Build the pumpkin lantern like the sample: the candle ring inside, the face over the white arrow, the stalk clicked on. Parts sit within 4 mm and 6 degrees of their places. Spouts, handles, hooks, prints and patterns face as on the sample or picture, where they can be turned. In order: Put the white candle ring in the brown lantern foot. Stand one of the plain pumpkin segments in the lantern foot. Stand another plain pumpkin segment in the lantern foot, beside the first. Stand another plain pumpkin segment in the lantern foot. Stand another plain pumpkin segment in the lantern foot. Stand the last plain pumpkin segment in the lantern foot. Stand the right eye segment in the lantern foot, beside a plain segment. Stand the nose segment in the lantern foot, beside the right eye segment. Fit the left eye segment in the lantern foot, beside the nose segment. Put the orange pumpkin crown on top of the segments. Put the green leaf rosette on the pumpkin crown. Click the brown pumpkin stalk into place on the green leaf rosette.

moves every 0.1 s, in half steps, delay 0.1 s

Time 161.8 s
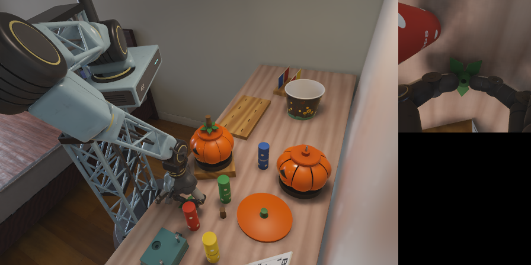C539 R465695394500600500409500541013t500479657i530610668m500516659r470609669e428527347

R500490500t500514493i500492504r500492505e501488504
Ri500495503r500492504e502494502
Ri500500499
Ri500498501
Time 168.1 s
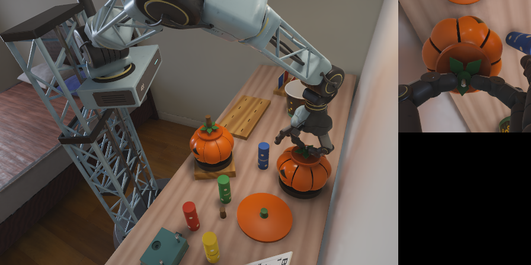C539 R576658410498600502440497580019t500477658i530595676m500519660r470594676e492515379

Rt500499500i500511494m500502500r500511494
Rt500501500i500517491m500501500r500517491
R500494500i500520488r500517491
R500486500i500516489r500515490
R500478500i500512490r500514490
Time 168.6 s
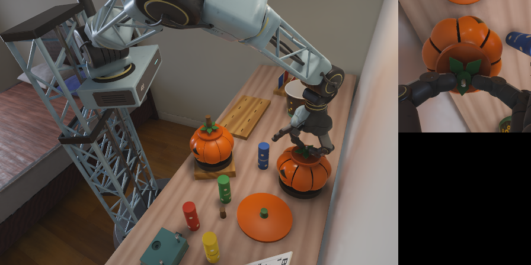C539 R576657410498600502440497580021t500476657i530610668m500521660r470609669e492515379

R498474500i500509492r500511491e489490496
R500476500i500506495r500507494
R500482500r500502498
R500490502i500502499
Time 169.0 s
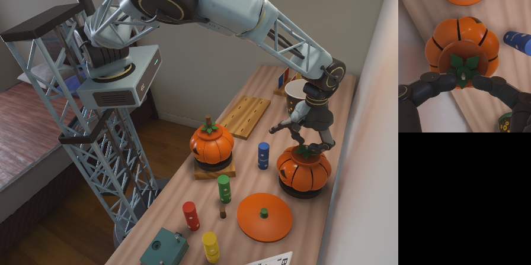C539 R576653409498600502440498580021t500477657i530623658m500521660r470621660e490512379

Rr500503497
Rr500505496
hold
R498500498t500498501m500502500
